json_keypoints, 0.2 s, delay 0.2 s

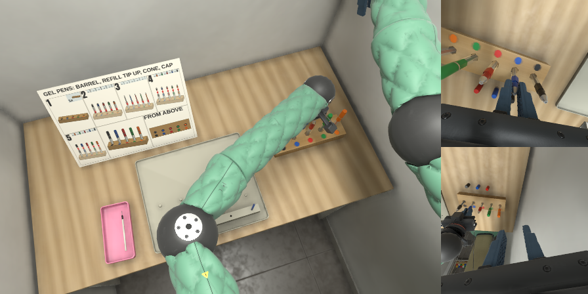R 993 -385 414, -30 -8 -95, 28 -96 -1, 30. L 850 -186 123, 0 0 -100, -1 100 0, 11. Base. Camera 534 220 1068, 34 -14 -93, -38 -92 0
{"right": {"points": [1029.1, -375.6, 528.2, 986.5, -361.6, 414.2, 1000.3, -409.2, 414.0]}, "left": {"points": [850.2, -186.1, 242.6, 849.9, -170.2, 122.6, 850.3, -201.4, 122.5]}, "base": [0.0, 0.0, 0.000]}

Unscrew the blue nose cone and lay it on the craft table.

{"right": {"points": [1028.9, -375.4, 527.6, 986.3, -361.4, 413.5, 1000.1, -409.0, 413.3]}, "left": {"points": [849.4, -186.5, 243.2, 841.6, -180.1, 123.2, 857.5, -192.3, 123.2]}}
